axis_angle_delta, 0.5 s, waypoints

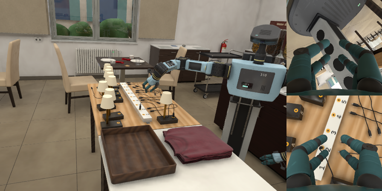R 268 -677 985, -32 -49 -81, -86 51 3, 25, tips 19 -21 131, 19 20 131, -19 21 131, -19 -21 131. L -26 223 477, -10 -77 -63, 66 -53 53, 17, tips 19 17 131, 19 -17 131, -19 -16 131, -19 17 131. Base. Camera 1579 -200 1465, -87 -34 -36, -38 92 7

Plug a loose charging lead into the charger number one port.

right position: -1.6 2.8 -0.1; rotation: -0.60 0.14 0.79 35.4; gripper: 2.6; thumb: 0.0 0.0 0.0; index: 0.0 0.0 0.0; middle: 0.0 0.0 0.0; ring: 0.0 0.0 0.0
left position: 0.0 0.0 0.0; rotation: -0.96 0.25 0.10 0.1; gripper: 1.8; thumb: 0.0 0.0 -0.1; index: 0.0 -0.1 -0.1; middle: 0.0 0.0 0.0; ring: 0.0 0.0 0.0
base: 0.0 0.0 0.0
